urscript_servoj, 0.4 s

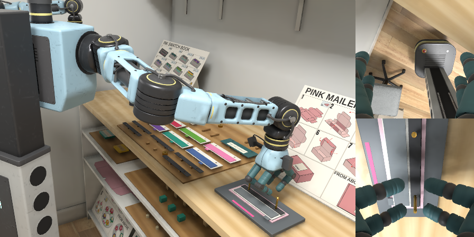R joints 102 129 -107 85 84 -82 -12, 124 -689 50, 0 1 -100, 86 -51 -1, 20, tips 19 -18 109, 19 18 109, -19 18 109, -19 -18 109. L joints 110 59 -94 115 -76 97 -34, 416 222 237, 0 0 -100, 0 -100 0, 112, tips 19 66 131, 19 -66 131, -19 -66 131, -19 66 131. Torso joints 672. Base. Camera -656 -808 538, 83 42 -36, 46 -89 4
servoj([1.7774, 2.2563, -1.8718, 1.4782, 1.4591, -1.4266, -0.2142]) # right
rq_move(210) # right
set_thumb([0.019, -0.018, 0.109]) # right
set_index([0.019, 0.018, 0.109]) # right
set_middle([-0.019, 0.018, 0.109]) # right
set_ring([-0.019, -0.018, 0.109]) # right
servoj([1.9119, 1.0375, -1.6439, 2.0098, -1.3184, 1.6973, -0.5882]) # left
rq_move(0) # left
set_thumb([0.019, 0.066, 0.131]) # left
set_index([0.019, -0.066, 0.131]) # left
set_middle([-0.019, -0.066, 0.131]) # left
set_ring([-0.019, 0.066, 0.131]) # left
set_torso([0.672])
set_base([0.000, 0.000, 0.0000])

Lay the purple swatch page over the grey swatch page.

servoj([1.7529, 2.2661, -1.7599, 1.5083, 1.4641, -1.5223, -0.2081]) # right
set_middle([-0.019, 0.017, 0.109]) # right
servoj([1.9110, 1.0382, -1.6445, 2.0107, -1.3194, 1.6960, -0.5882]) # left
set_base([0.000, 0.000, 0.0002])
